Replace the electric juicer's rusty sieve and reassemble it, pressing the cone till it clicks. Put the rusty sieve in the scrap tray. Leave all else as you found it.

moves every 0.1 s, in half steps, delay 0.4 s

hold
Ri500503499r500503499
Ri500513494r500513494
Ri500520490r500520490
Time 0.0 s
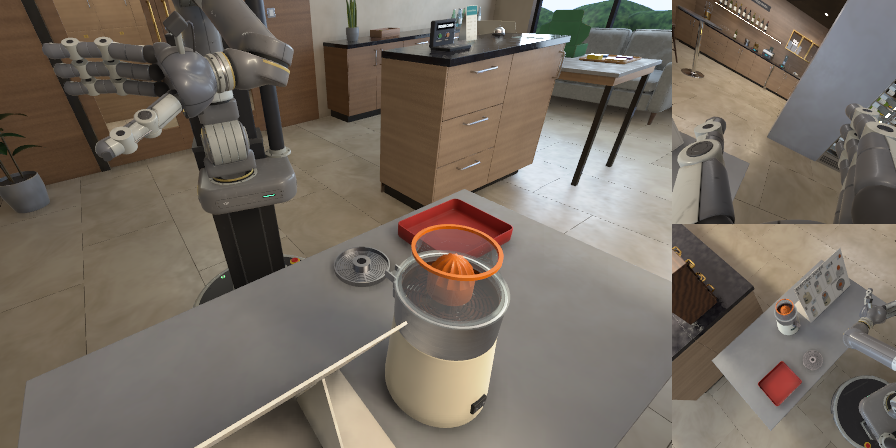C534 R413525373420507441444457571152t500408676i530590678m500590678r470590678e418486491

Ri500527483r500527483
Ri500521485r500521485
Ri500513490r500513490
Ri500507494r500507494
hold
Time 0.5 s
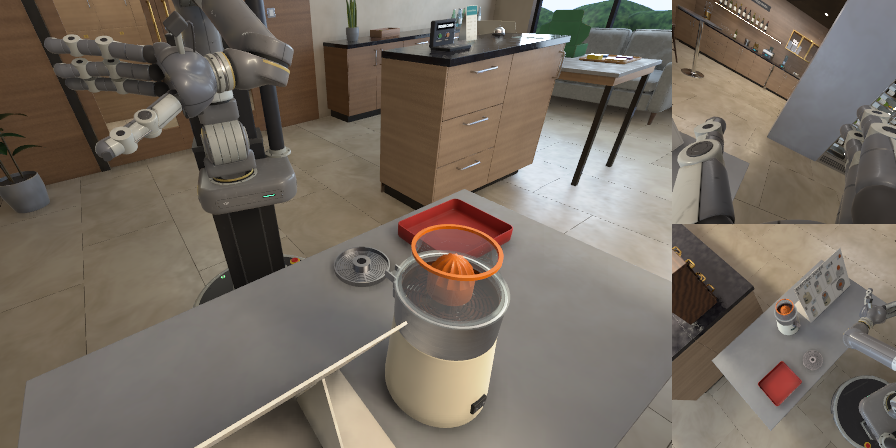C534 R413525373420507441444457571152t500407676i530611668m500590678r470611668e418486491

Rt500501500m500499500
R512502497501496498500t500509500m500491500
R531506492503490495500t500512500i500502498m500488500r500502498
R555512487506482492500t500511499m500489499
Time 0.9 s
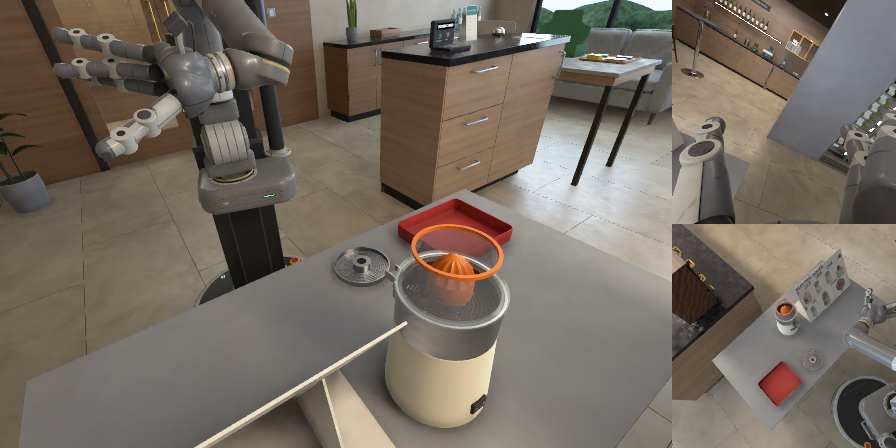C534 R413525373420507441444457571152t500407676i530623658m500590678r470623658e418486491

R573516480510474491500t500509499m500491499
R587518476511468489500t500506500m500496500
R591520475511466487500t500499501m500494501
R591520475510466485500t500511503i500500499m500476502r500500499
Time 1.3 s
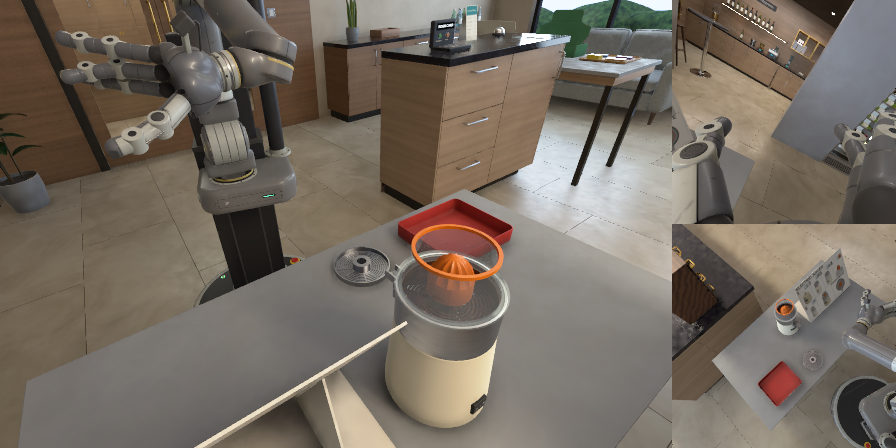C534 R420527371425511435437457565136t500419676i530622660m500578678r470622660e418486492

R591520475510466485500t500502500i500503497m500500499r500503497
R593520475511466487500t500506500i500503497m500496500r500503497
R593520475511466487500t500498498i500503497m500512499r500503497
R591520475513464486500i500503497r500503497
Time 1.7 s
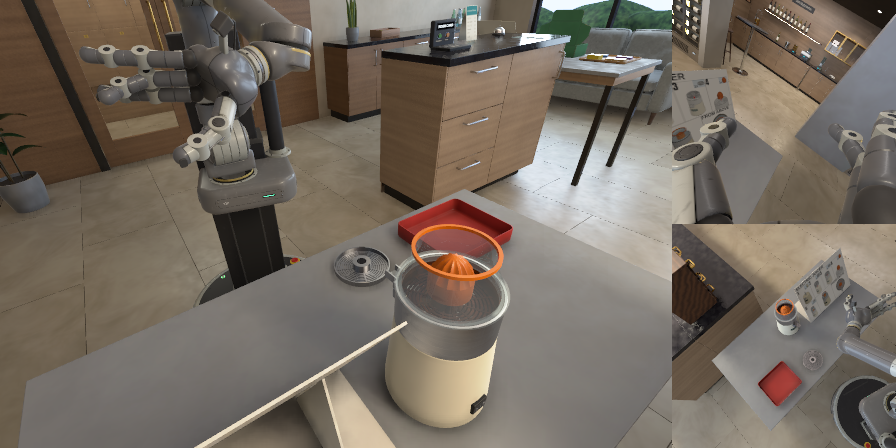C534 R440532365444523420420459544119t500423677i530621661m500566679r470621661e418486492

R590520473513464486500i500503497r500503497
R590520473511466487500i500503497r500503497
R592520471510466485500i500503497r500503497
R592520473510464485500
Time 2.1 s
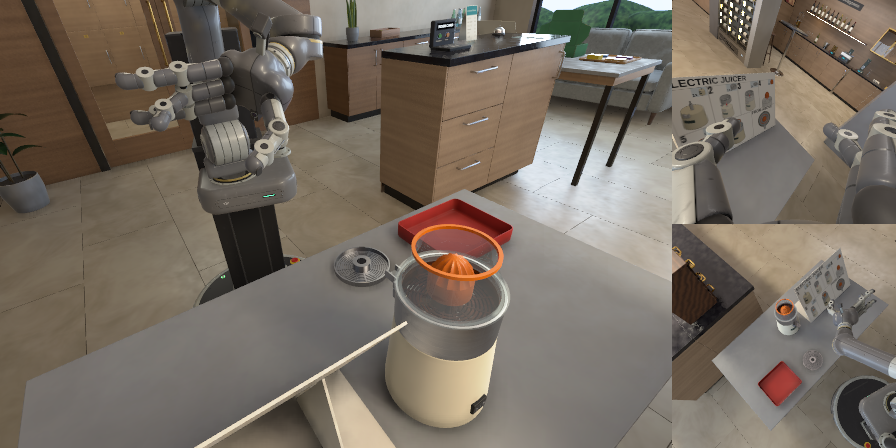C534 R461536359468535412408465519120t500426677i530618663m500570679r470618663e419486491

R590520471511464487500i500506495r500505495
R590522471511466487500i500506495r500506495
R590522471510466485500
R590520471510464485500i500505496
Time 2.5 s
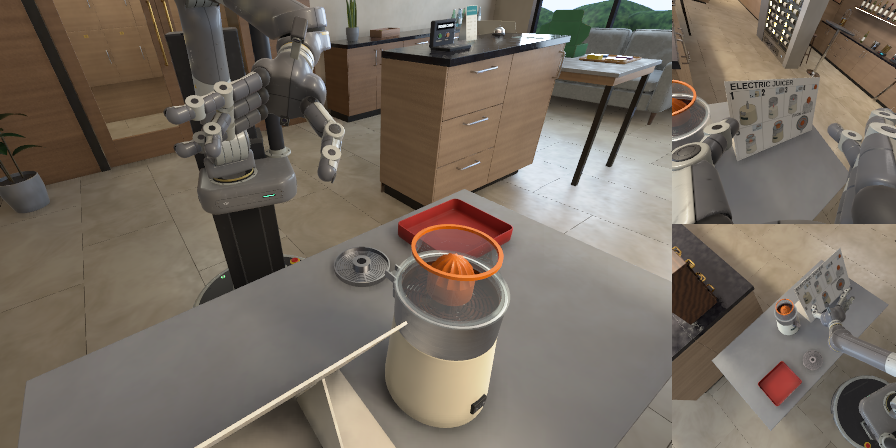C534 R482541353495544410404474493123t500426676i530615665m500572679r470615665e422487486

R589520469511464487500i500505496r500505496
R587522470511466487500i500505496r500505496
R585522470511468487500i500504496r500505496
R570516475507474488500r500504496
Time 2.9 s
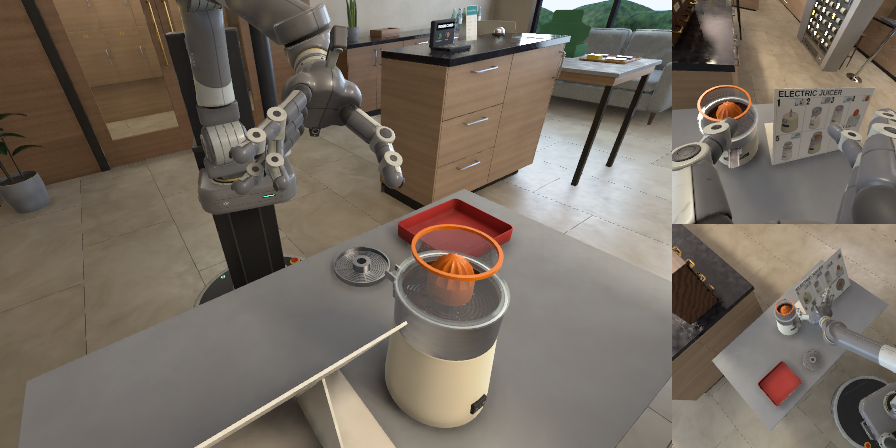C534 R503546347522550416407486467123t500426676i530619662m500572679r470618663e426488477

R549512480506480490500i500503497r500503497
R528506490503486495500i500503497
R509502495501494498500
hold
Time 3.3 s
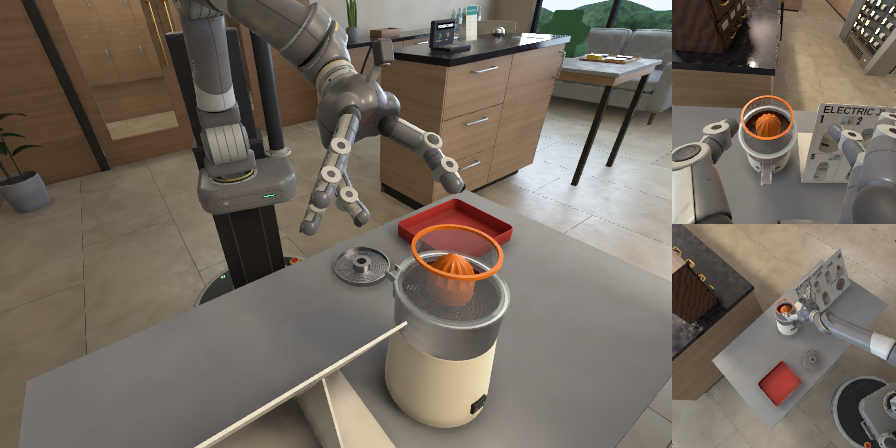C534 R522551340544554428416497447123t500426676i530621660m500572679r470622659e429492464

Ri500503497
hold
R505512495
R512532491i500503497
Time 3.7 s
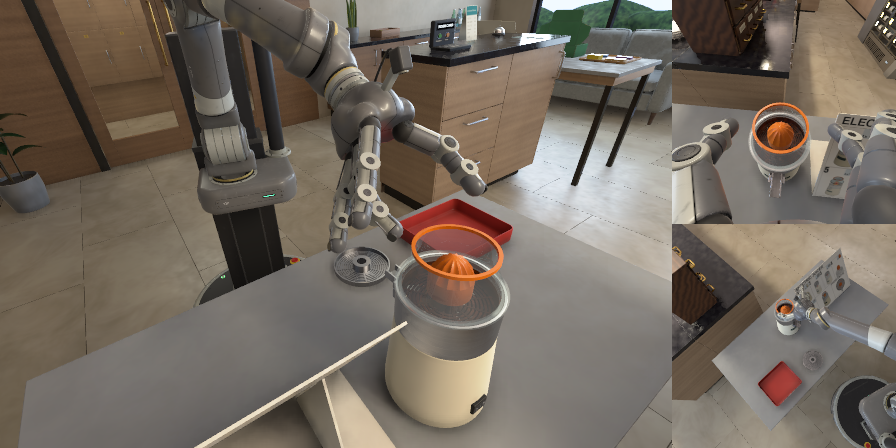C534 R526551339549554431419500442123t500426676i530620661m500572679r470624657e428494459

R519548485
R519550480i500503497
R517544479i500503497
R514538482t500501500i500507494
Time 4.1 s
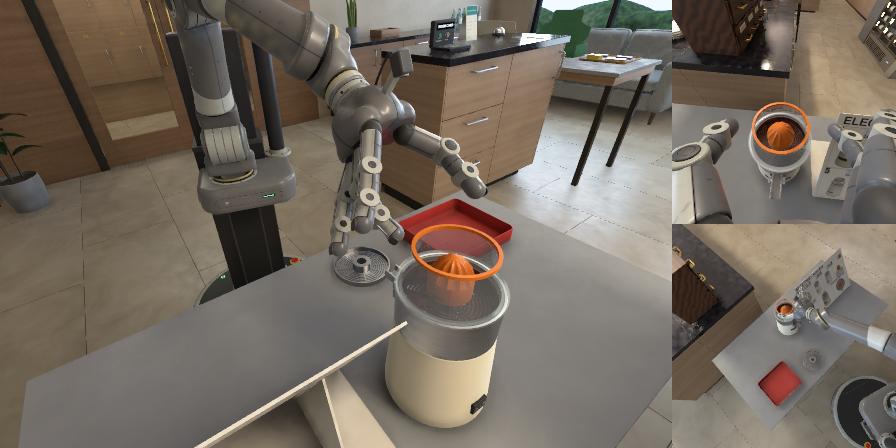C534 R527555338549554432419500442123t500426676i530619662m500572679r470625657e429494457

R509524487t500509500m500492500
R503510495t500512500m500489500
R500502500m500489500
Rt500507500m500489500
